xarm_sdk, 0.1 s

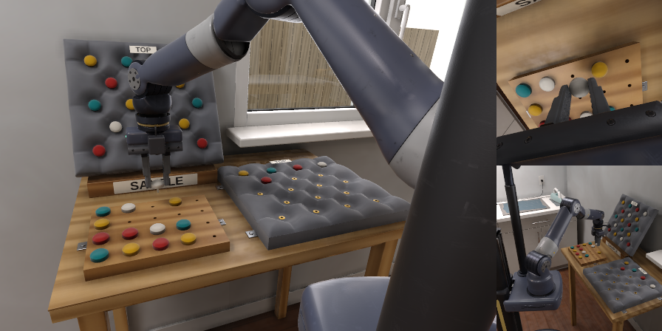R 431 460 65, 0 1 -100, 37 -93 -1, 28. Base. Camera -195 273 359, 93 -2 -37, -1 -100 5
arm.set_servo_cartesian([430.8, 460.3, 65.3, -179.6, -0.1, 21.4])
arm.set_gripper_position(219)
base.move(0.0, 0.0, 0.0)

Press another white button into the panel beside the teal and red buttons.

arm.set_servo_cartesian([449.1, 423.8, 74.0, -179.7, 0.0, 21.4])
arm.set_gripper_position(162)
base.move(0.1, -0.1, 0.0)
